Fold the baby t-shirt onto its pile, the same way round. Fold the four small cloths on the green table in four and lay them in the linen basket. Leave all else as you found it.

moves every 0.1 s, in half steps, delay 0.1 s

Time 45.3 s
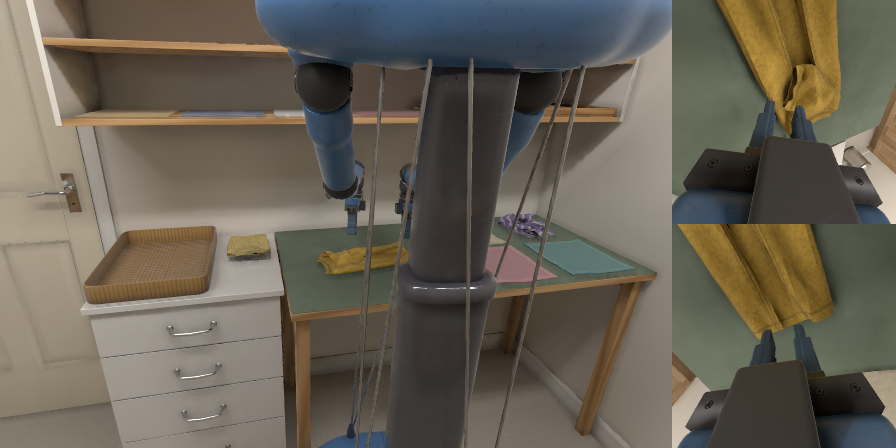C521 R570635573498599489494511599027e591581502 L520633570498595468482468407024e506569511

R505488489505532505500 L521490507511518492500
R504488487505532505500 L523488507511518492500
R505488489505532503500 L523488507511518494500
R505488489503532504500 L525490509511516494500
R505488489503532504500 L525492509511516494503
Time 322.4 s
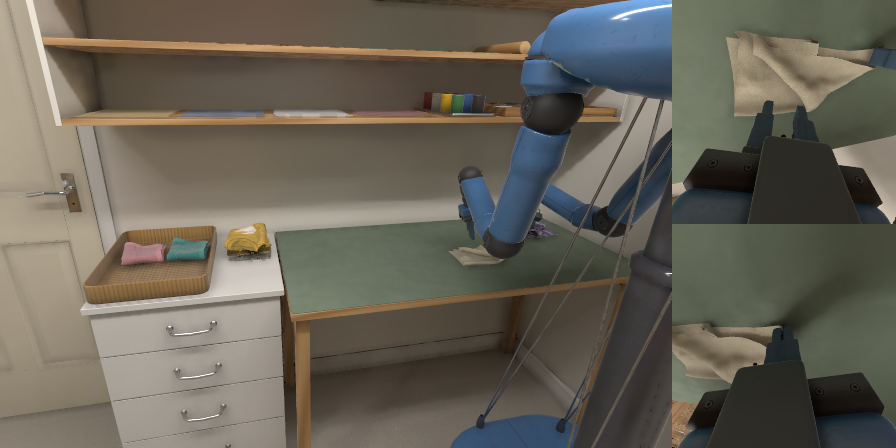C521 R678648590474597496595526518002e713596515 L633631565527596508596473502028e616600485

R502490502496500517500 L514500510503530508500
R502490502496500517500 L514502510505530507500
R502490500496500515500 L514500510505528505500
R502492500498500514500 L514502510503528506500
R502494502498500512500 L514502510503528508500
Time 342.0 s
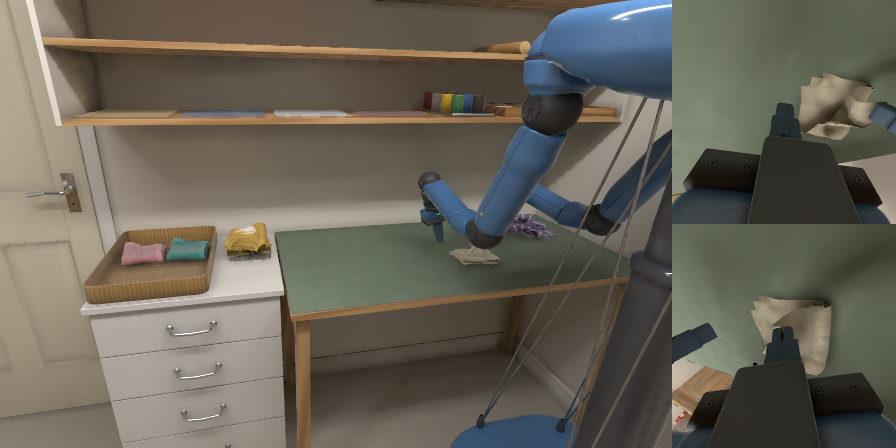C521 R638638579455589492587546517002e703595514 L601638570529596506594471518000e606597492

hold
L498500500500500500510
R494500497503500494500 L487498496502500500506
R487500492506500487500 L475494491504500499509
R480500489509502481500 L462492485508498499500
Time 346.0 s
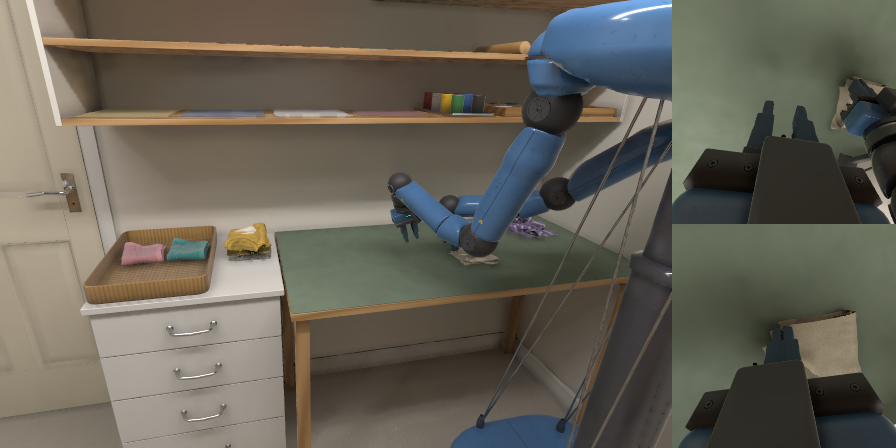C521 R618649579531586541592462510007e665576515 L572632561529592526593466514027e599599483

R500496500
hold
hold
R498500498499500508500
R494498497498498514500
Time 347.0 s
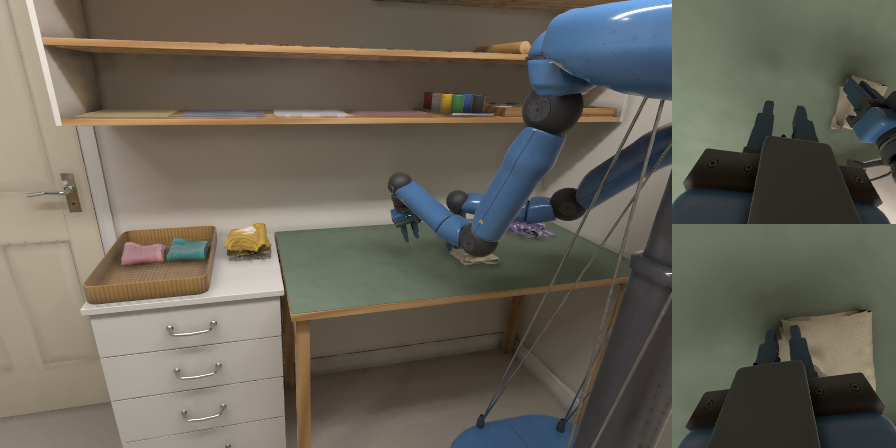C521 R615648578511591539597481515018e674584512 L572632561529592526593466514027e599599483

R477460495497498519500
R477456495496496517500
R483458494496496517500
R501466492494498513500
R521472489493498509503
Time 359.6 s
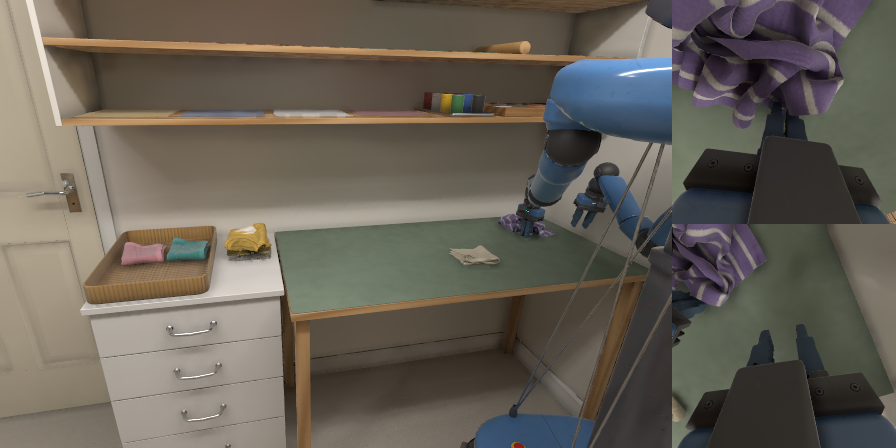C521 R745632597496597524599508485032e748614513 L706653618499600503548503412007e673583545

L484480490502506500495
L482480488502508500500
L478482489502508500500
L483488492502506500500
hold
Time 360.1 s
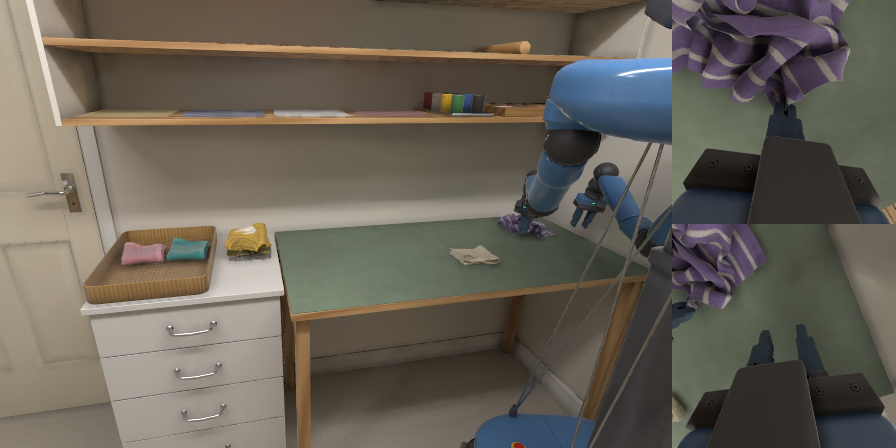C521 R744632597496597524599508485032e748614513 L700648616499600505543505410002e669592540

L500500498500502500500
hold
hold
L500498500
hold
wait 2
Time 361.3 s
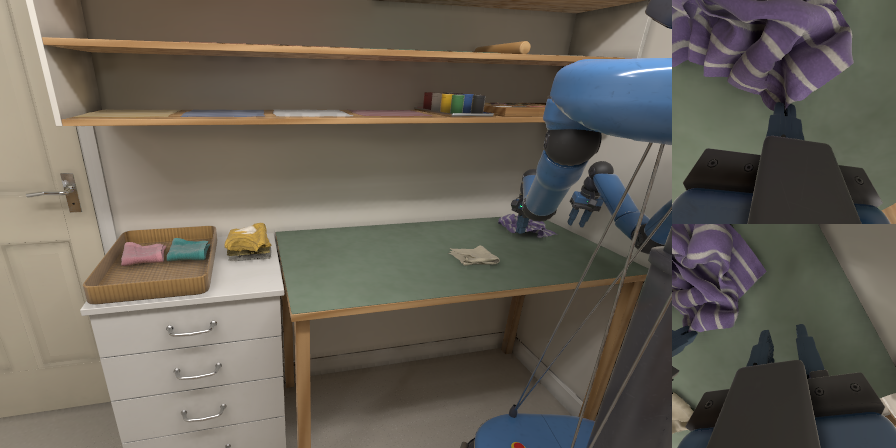C521 R744632602497598521596509472032e748611517 L698647615501600505538505407002e667593539

R495506537493530505500 L481498493500508500500
R496506531493530505500 L481498495500510500500
R496506527494530503500 L483500492500510498500
R495506525494530503500 L483498494500510498500
R495506523496530503500 L481498495502510498500
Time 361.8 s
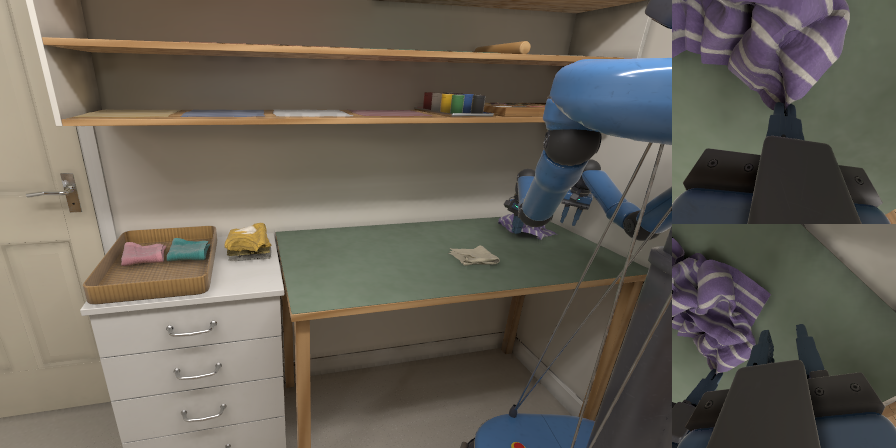C521 R742635612498599513581510442032e747603529 L692646613503600506528505404002e663598536

R497506523496530503500 L483500494502510498500
R497508523496532501500 L487500496500508498500
R497508521496532501500 L492500497500504500500
R497510519494530503500 L494500499500504500500
R496510517494530503500 L496500499
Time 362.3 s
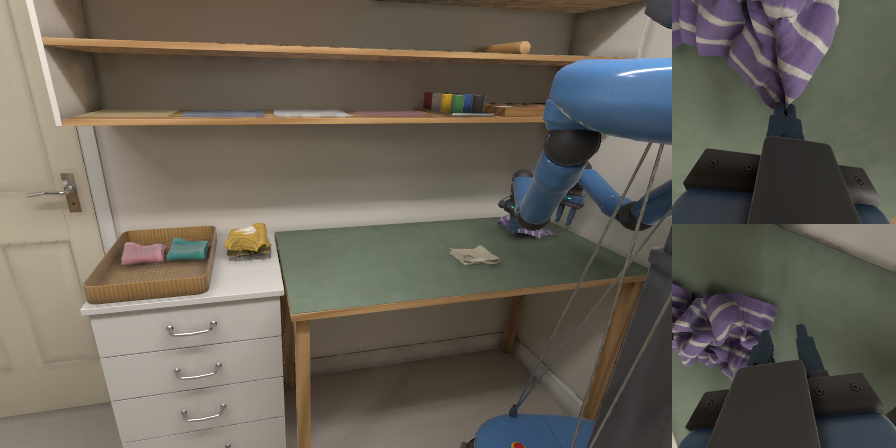C521 R742637618500600510562508422032e746599534 L689647612504600506523505403002e661600534

R496510515496530503500
R496510513496530503500
R497512508496530503500
R497510506496528503500
R499510504496524501500
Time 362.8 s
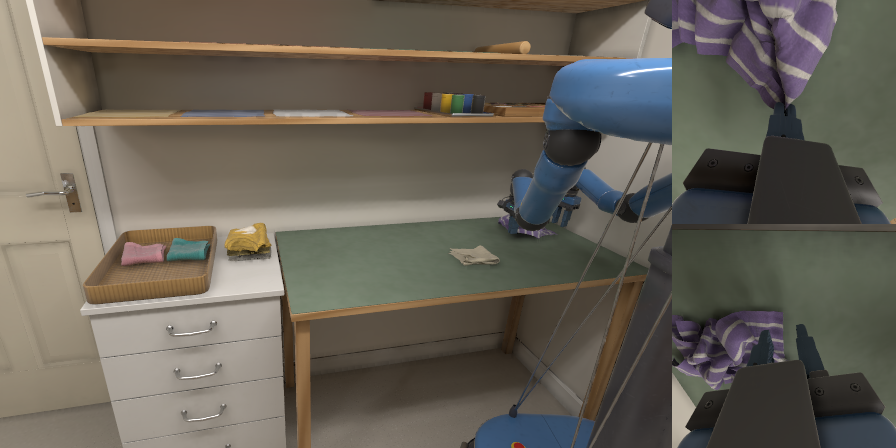C521 R741640622499600505537505407032e745594539 L688647612505600506522505403002e661600534

R498506502498518500500
R498504500498512500500
L500498500
hold
hold
hold
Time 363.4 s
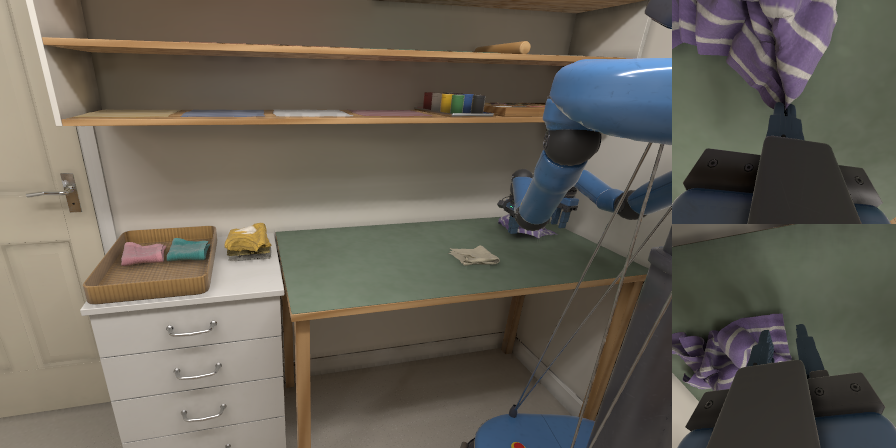C521 R741642622500600503525503403032e745592541 L688646612505600506522505403002e661600534

R501510504500502500500
R499522508
R497526510500502500500
R498526512
R499526506
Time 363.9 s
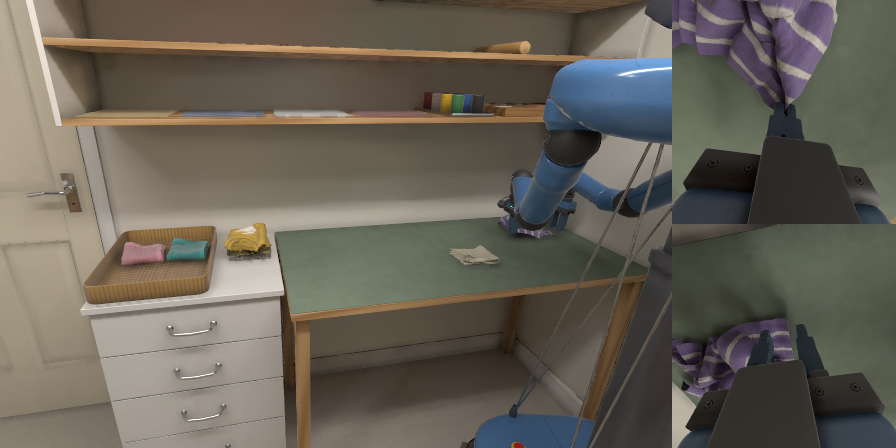C521 R740647625500600503524503403032e745589543 L688646612505600506522505403002e661600534

R500526500
R500520500
R500516500
R500510500
R500508500
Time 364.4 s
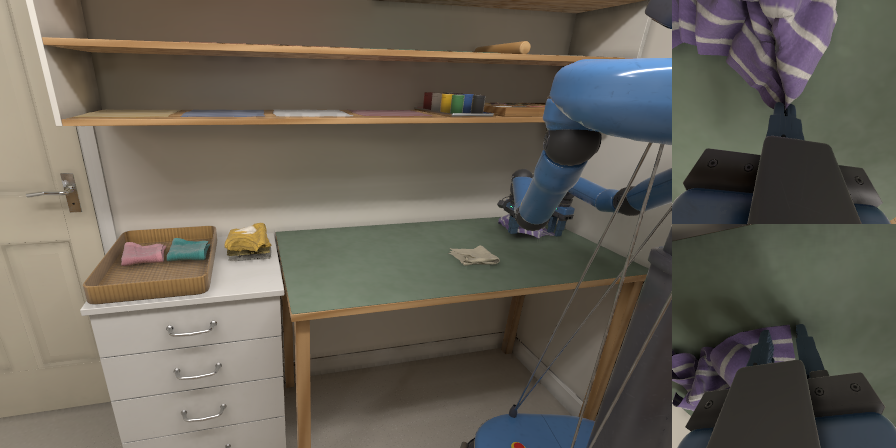C521 R740653625500600503524503403032e745589543 L688646612505600506522505403002e661600534

R500504500
R500502500
hold
hold
R500504500500502500496
hold
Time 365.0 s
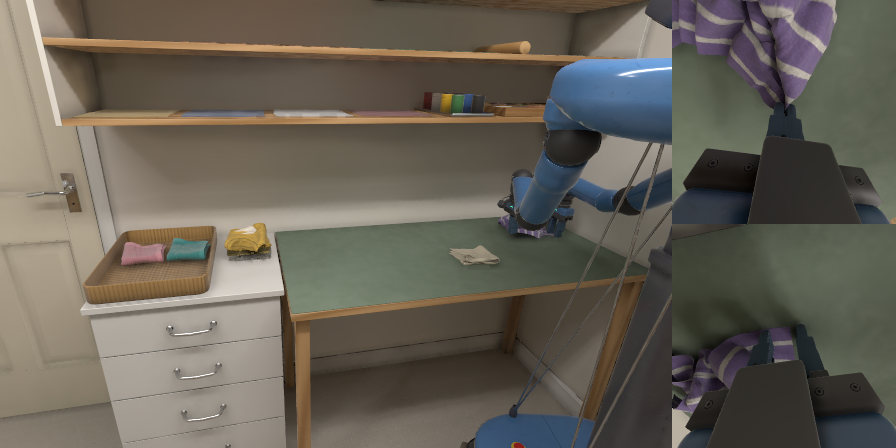C521 R740653625500600503524503403031e745589543 L688646612505600506522505403002e661600534

R500502500500500500493
R500502502
R498504502500500500495
R499504504
R499504504498500500496
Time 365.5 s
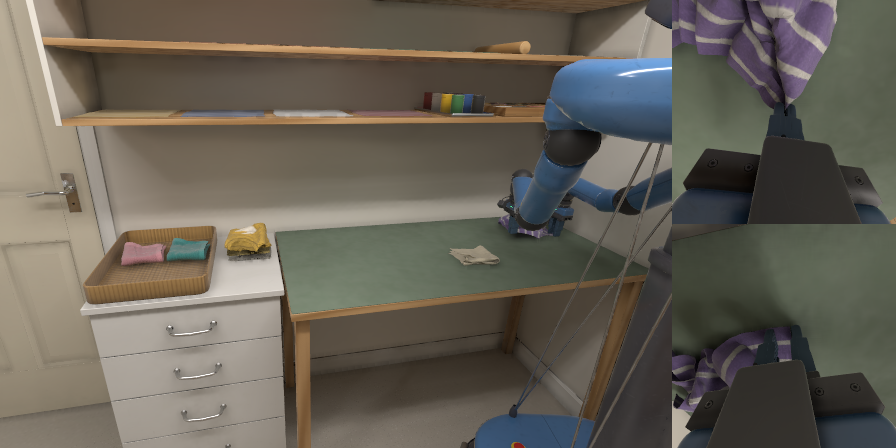C521 R740653625500600504523504403020e745588544 L688646612505600506522505403002e661600534

hold
R499504506500500500495
R499504506
R499504506500500500495
R499504506
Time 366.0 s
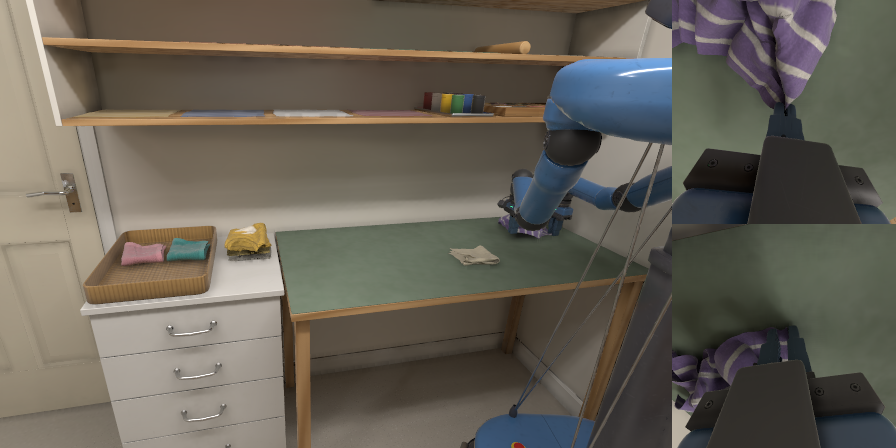C521 R740653626500600503523503403010e745586545 L688646612505600506522505403002e661600534

R497504506500500500497
R497504506
R497506505
R497506505
hold
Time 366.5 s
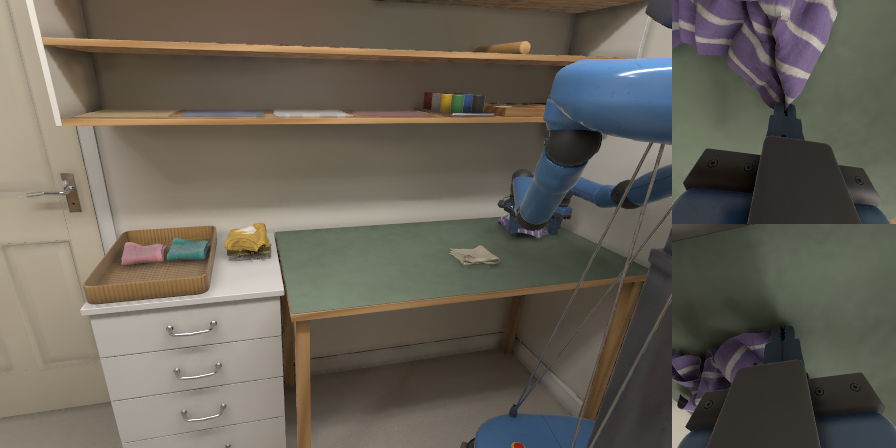C521 R740653627500600503523503403004e745584547 L689646612505600506522505403002e661600534

R499504504500500502495
hold
R500504500502500500500
R500500500
R499490496
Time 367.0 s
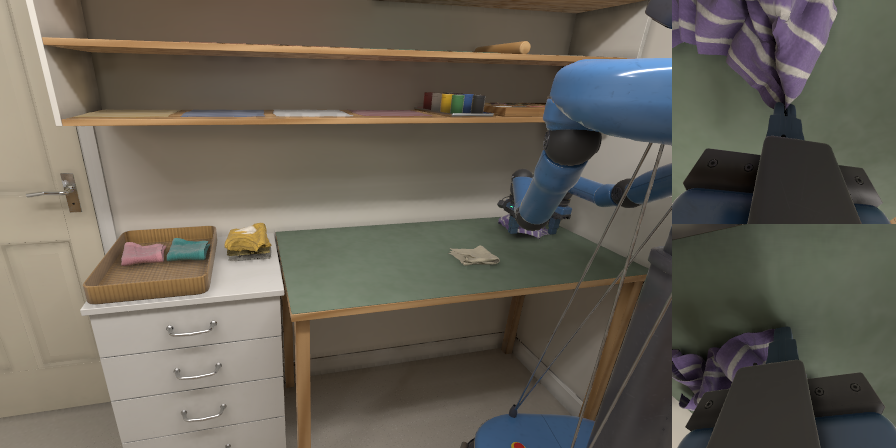C521 R740653628499600503524504403000e745584547 L688646612505600506522505403002e661600534

R501482494
R503478492500502500500
R502476488502502500500
R502478486502502502500
R502486488502502502500
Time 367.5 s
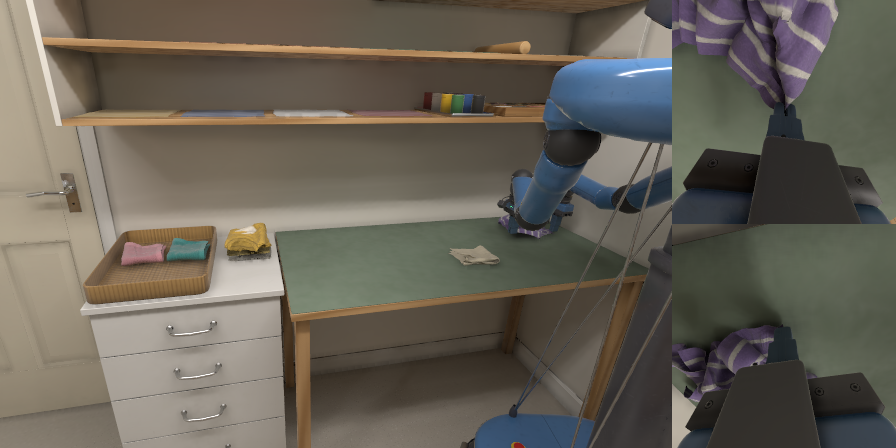C521 R740648626499600505523505403000e745590543 L688646612505600506522505403002e661600534

hold
hold
hold
R498498502496490499514
R499498506494482497530
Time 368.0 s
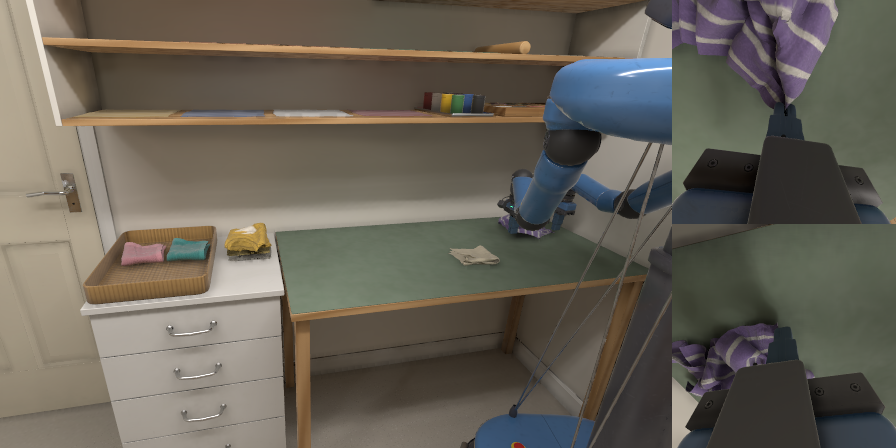C521 R740647625499600505523505403000e745590542 L688646612505600506522505403002e661600534

R497500508496488499500
R497502508498496500534
R499502508
R499500506
hold
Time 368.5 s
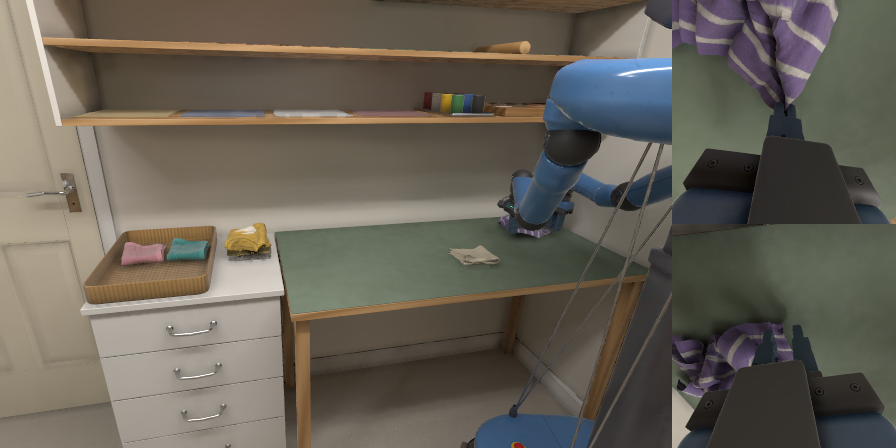C521 R740647627499600502530502405034e745585546 L688646612505600506522505403002e661600534

R500500500
hold
hold
R499506496498504498496
R497514492496508499500
R497518494
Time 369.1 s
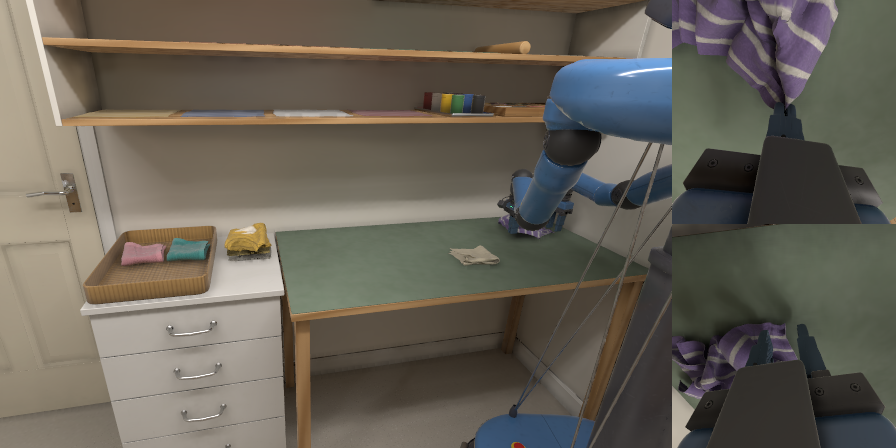C521 R740649627500600501528501404034e744584547 L688646612505600506522505403002e661600534

R500516498
R500514500
R500512500
R500510500
R500506500
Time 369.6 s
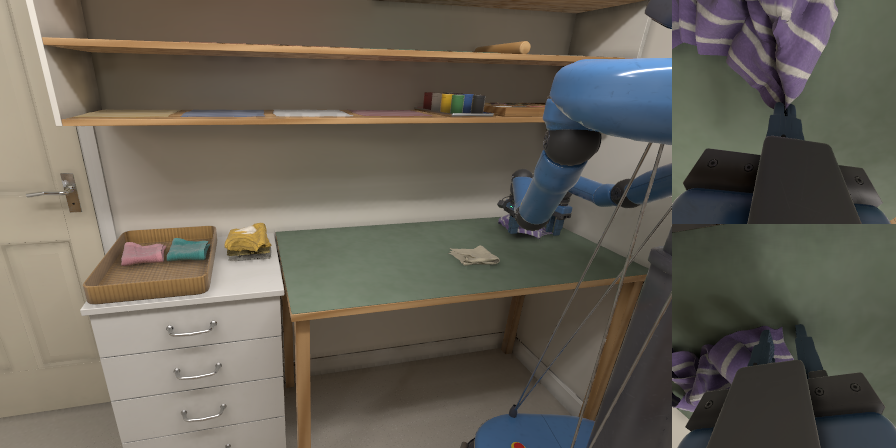C521 R739653626500600500527500404030e744583547 L688646612505600506522505403002e661600534

R500504500
hold
hold
R500498500
R500490500
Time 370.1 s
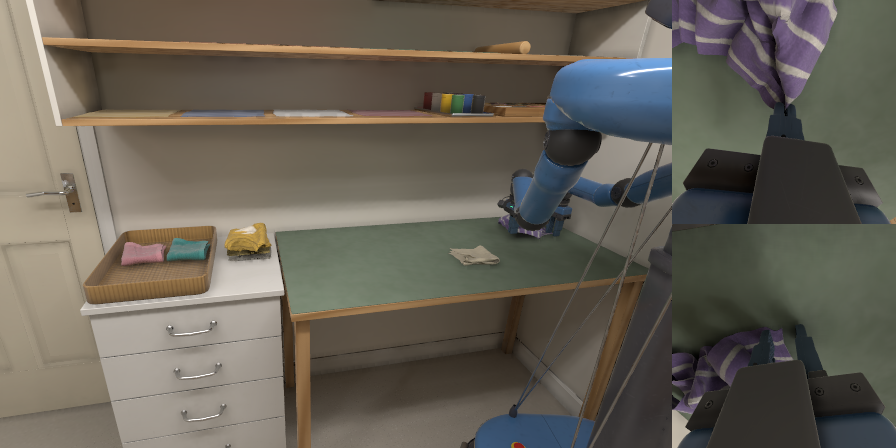C521 R739653626500600500527500404030e744583547 L688646612505600506522505403002e661600534

R498486502
R497486506
R497492508
R497502508
R499508506
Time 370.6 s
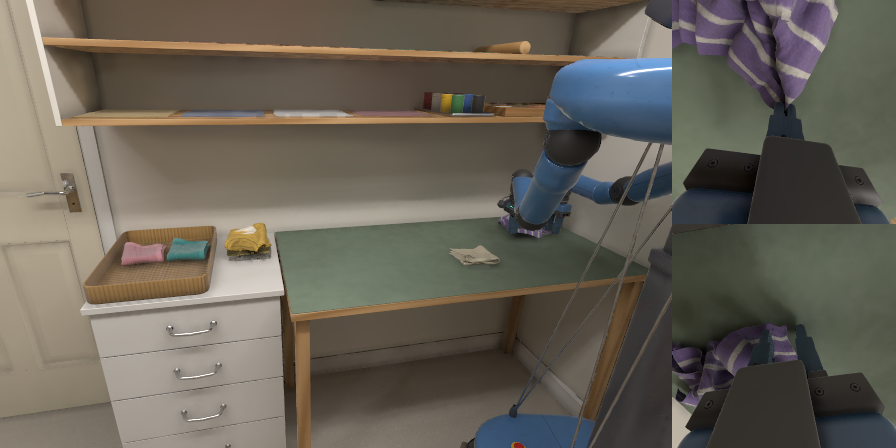C521 R739651628500600500527500404030e744580549 L688646612505600506522505403002e661600534

R500512502
R500512500
R500506500
R500504498
hold
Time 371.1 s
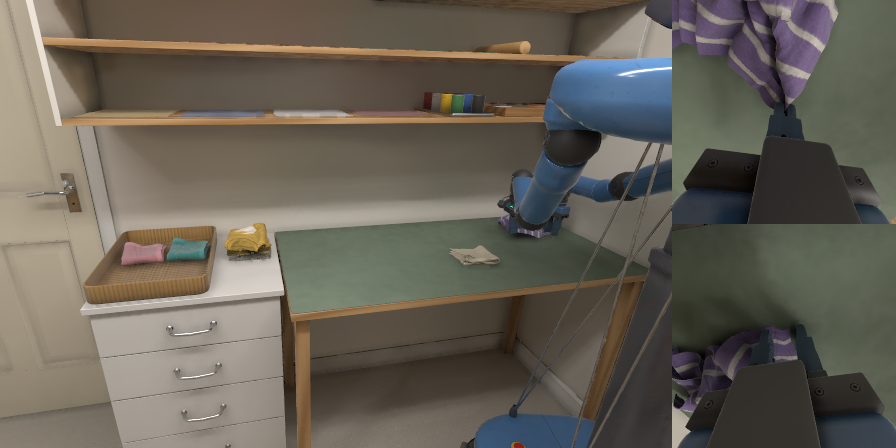C521 R739653628500600500527500404030e744579550 L688646612505600506522505403002e661600534

hold
R500504498500500500496
R500504498500500500493
R500504500500500500500
R498504502502500502489
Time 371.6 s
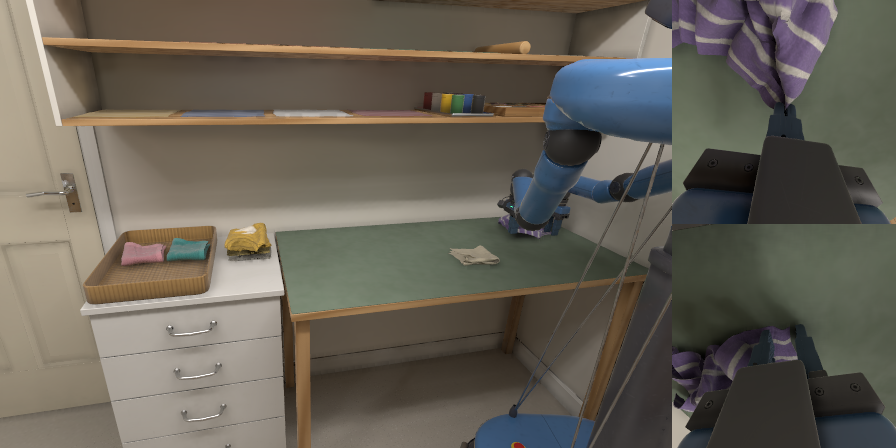C521 R739653629500600501527501404024e744579550 L688646612505600506522505403002e661600534

R498504502
R500504502500500500496
R498504502
R498504502500500500497
R499504504
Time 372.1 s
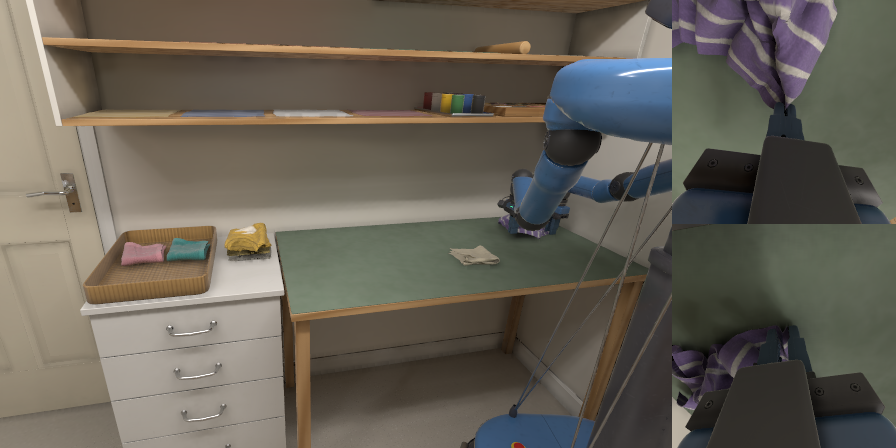C521 R738653629500600502527502404014e744579550 L688646612505600506522505403002e661600534

R500504502500500500497
R499504504
R498504502502500502497
R499504504
hold
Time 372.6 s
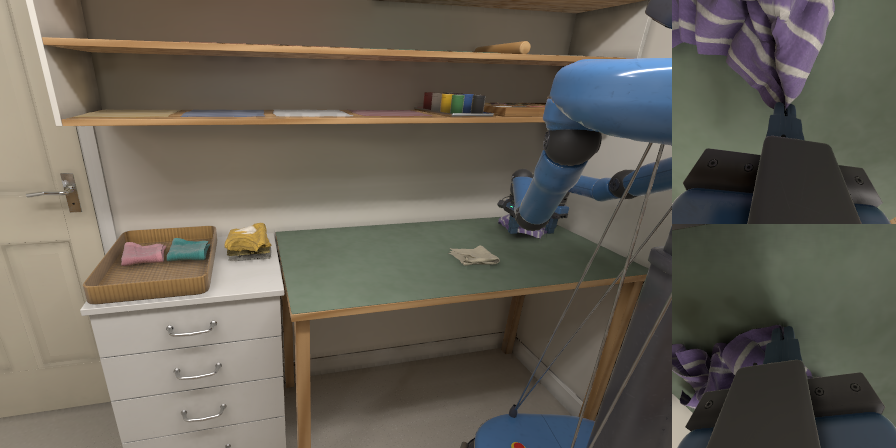C521 R738653631499600504527504404003e744578551 L688646612505600506522505403002e661600534

hold
R500504502502500500500
R500504502502500500490
hold
hold
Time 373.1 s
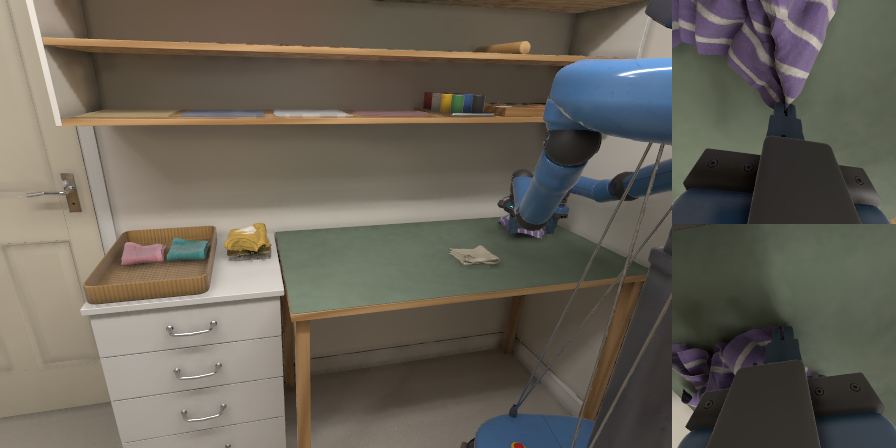C521 R738653631499600504527504404002e744579550 L688646612505600506522505403002e661600534

R500502502502500500500
R502494498504502501500
R503482494504504501500
R504476487502504502500
R504476483500504500500
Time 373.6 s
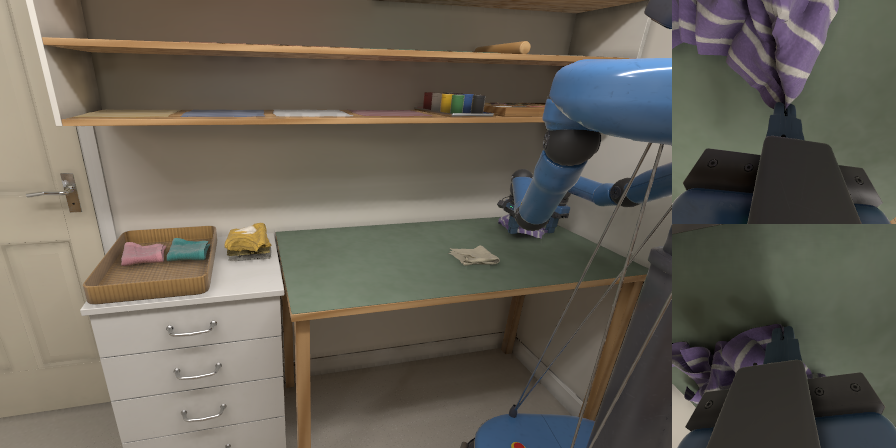C521 R738651630498600507525507403002e745586546 L688647613505600506522505403002e661600534

R503480477500504500500
R503484477500504500500
R502492486
hold
hold
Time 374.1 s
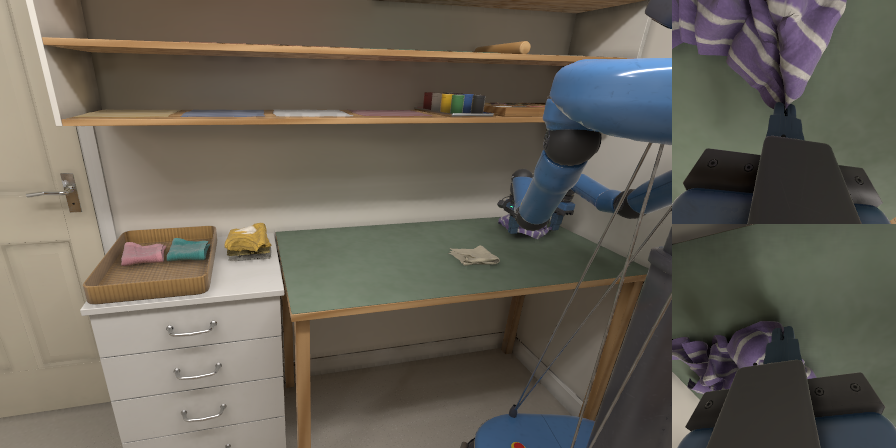C521 R739647625499600507522507403002e745591541 L688646612505600506522505403002e661600534

hold
R500490500502502500500 L500490498502500502500
R502478498506502501500 L500480498506500503500
R501468494508500503500 L497470496509500505500
R501464490510500503500 L497462494511500505500
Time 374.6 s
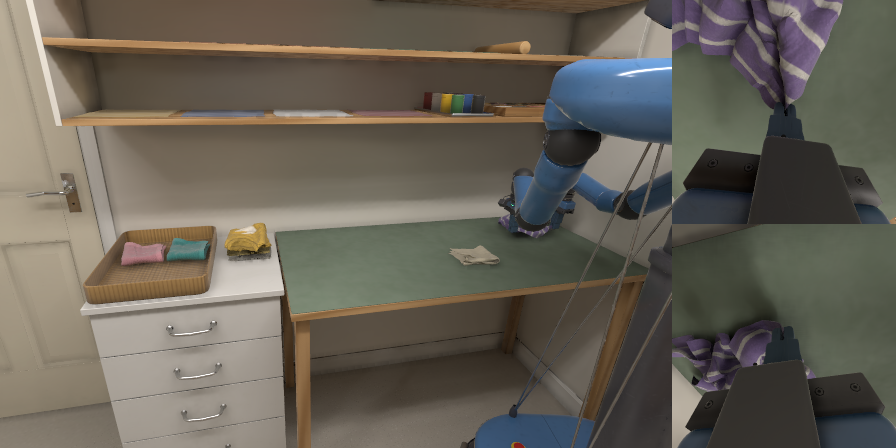C521 R739644625498599510521510403002e745594539 L688644612503600509522508403002e661601533

R501460490510502503500 L499460494513502506500
R501462490510502503500 L499462492511502507500
R502462488510500503500 L497462492511500507500
R502464486510500503500 L497464492513500506500
R500466486512502502500 L496466488513502506500
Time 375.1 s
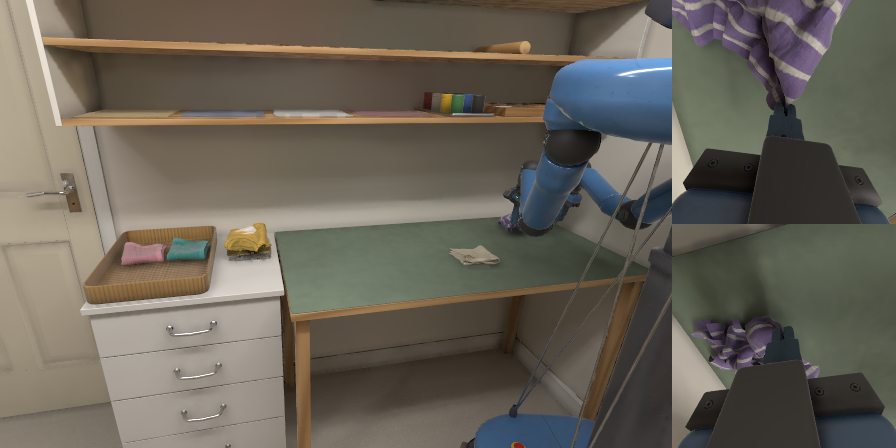C521 R740634622496598519520520404002e746598534 L688634611498598519521519404002e662603529

R500466484512502502500 L496466486513502506500
R499466480514500502500 L498466484515500504500
R501468478515500504500 L497468480514500502500
R500468474515502504500 L497468476515500504500
R500468472515502504500 L496468472515500504500
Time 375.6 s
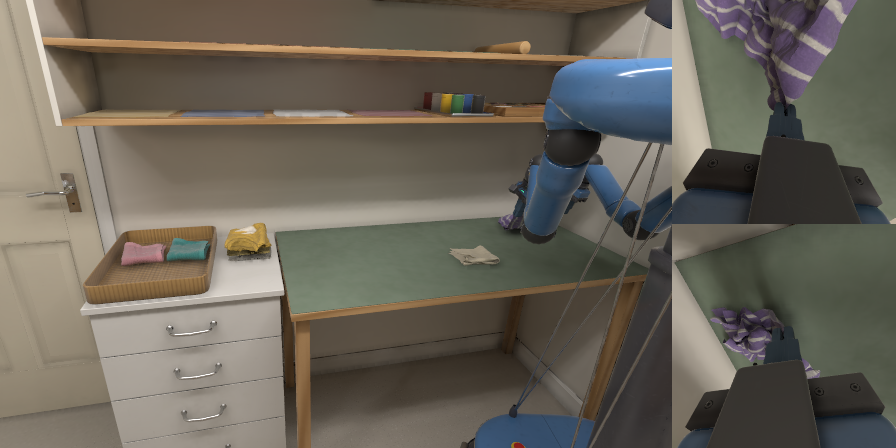C521 R740624617494594533518534408002e747606525 L687623606494594534519534408002e662608522

R498470472515500504500 L496470470515502504500
R498472470512500502500 L496472470513502504500
R498474468512502502500 L496474470513500504500
R498476468515502504500 L496476470514500502500
R499478468515500504500 L496480468514500502500
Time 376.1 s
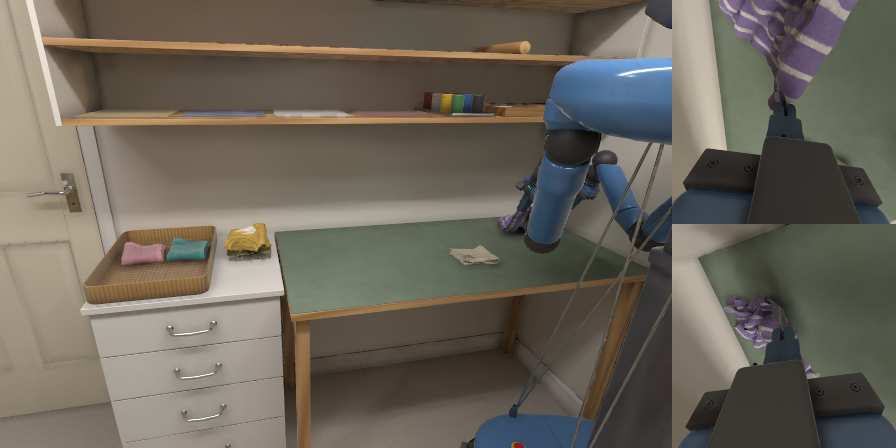C521 R739616608492588546516547413002e747612516 L685616598491588546517547413002e661613513

R499480468512500502500 L496480468513500504500
R498482468512500502500 L496482468513500504500
R498482468512500502500 L495482466512500502500
R497484466512500502500 L495484466512500502500
R497484462512500502500 L495484464512500502500
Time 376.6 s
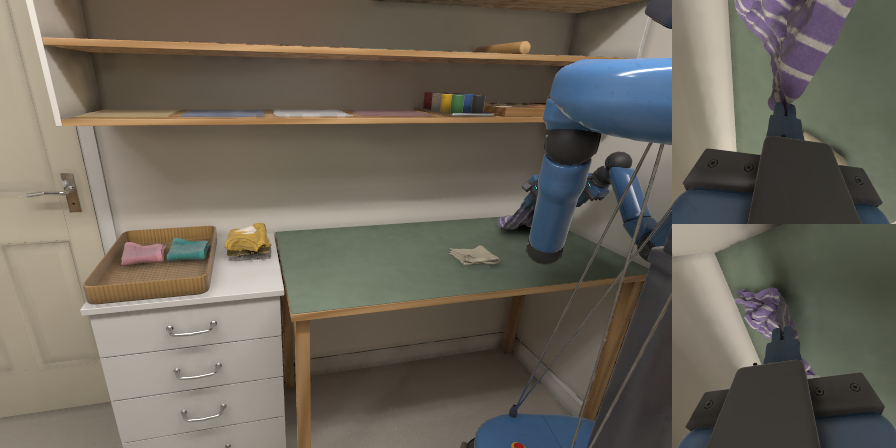C521 R739610599489582557515558420002e748617506 L684610589490581557515558420002e659617504

R496486460512500502500 L497486462512500502500
R497488462512500502500 L497488462512500502500
R497490466510500503500 L497490466510500503500
R498492470510500503500 L496492470508500503500
R497494478508500503500 L497494478506500501500
